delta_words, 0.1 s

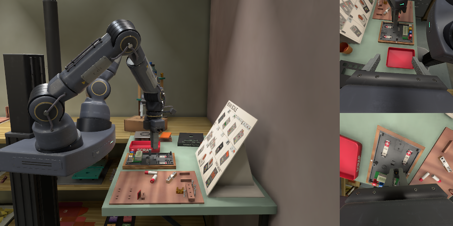R -64 367 1134, 0 100 0, 48 0 -88, 12. L -92 284 1374, 3 71 -71, -100 0 -3, 90. Base. Camera 443, 0 19 98, 100 -1 0

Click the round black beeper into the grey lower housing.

R left 28 down 19 away 33 cw 6 close 12 L right 0 B500500500
